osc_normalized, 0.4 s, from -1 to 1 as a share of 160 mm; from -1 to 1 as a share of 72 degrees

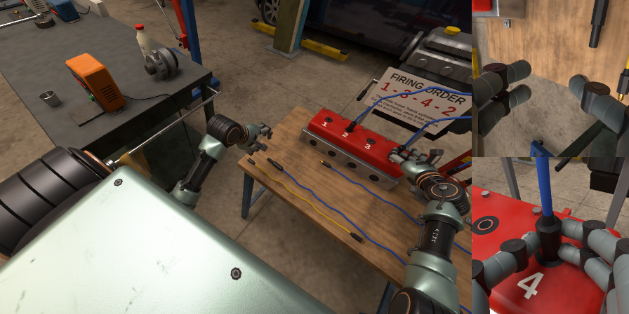R 770 -229 144, 86 35 -37, 37 -93 0, 13, tips 0 -16 144, 12 15 146, -12 13 145. L 532 203 152, 66 -23 -72, -72 10 -69, 32, tips 0 25 146, 12 -24 147, -12 -24 146. Base. Camera 109 40 695, 47 31 -82, 55 -83 0

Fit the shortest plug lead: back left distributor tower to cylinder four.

[0.002, -0.005, 0.048, 0.000, 0.000, 0.000, 1.00, 0.000, 0.000, 0.000, 0.000, 0.000, 0.000, 0.000, 0.000, 0.000, 0.004, -0.001, -0.002, 0.000, 0.000, 0.000, 0.50, 0.000, 0.000, 0.000, 0.000, 0.000, 0.000, 0.000, 0.000, 0.000, 0.000, 0.000, 0.000]
